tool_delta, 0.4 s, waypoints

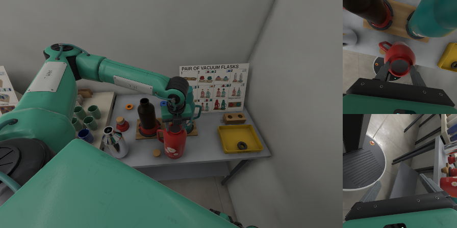R 129 739 43, -68 68 29, -44 -69 58, 110. L 17 519 358, 0 100 0, 99 0 12, 57. Base. Head 27 50. Camera 733, 0 77 64, 100 0 0

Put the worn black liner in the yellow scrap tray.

R500500500500500500500 L500500500500500500515 B500500500
